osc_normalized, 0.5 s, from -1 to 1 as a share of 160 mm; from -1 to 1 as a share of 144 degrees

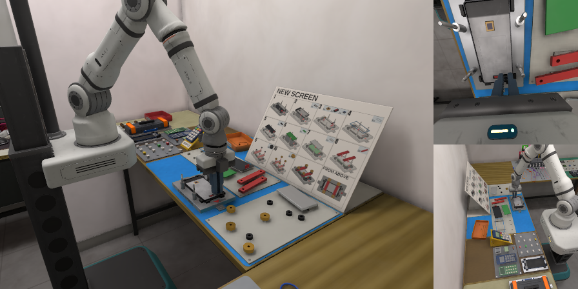R 312 -420 856, 0 0 -100, 100 1 0, 9. Base. Camera -90 -1068 1305, 49 79 -37, 84 -54 -3

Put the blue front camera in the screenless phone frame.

[0.000, 0.002, -0.008, 0.000, 0.000, 0.000, 0.89, 0.000, 0.000, 0.000]
